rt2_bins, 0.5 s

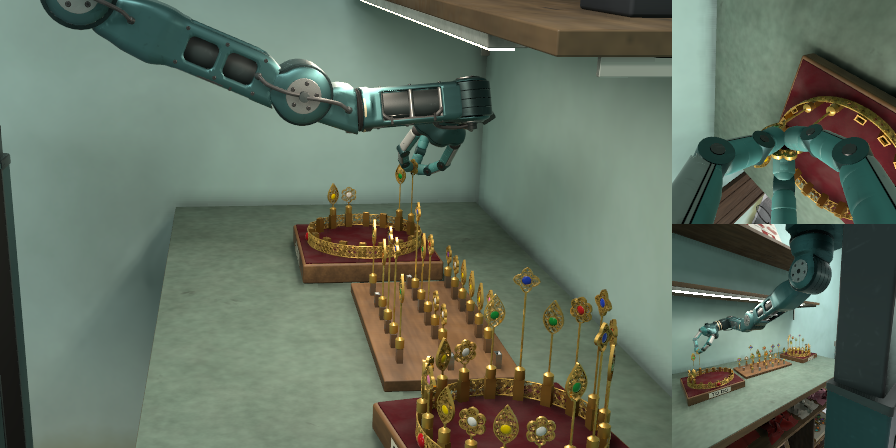R 608 223 168, -26 57 -78, -21 -82 -53, 3, tips 0 -8 153, 8 4 152, -11 7 153. Base. Camera 305 -1393 534, 10 95 -28, 100 -9 1

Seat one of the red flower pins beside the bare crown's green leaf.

0 128 128 128 128 128 128 217 128 120 128 134 132 128 121 132 128 128 128 128
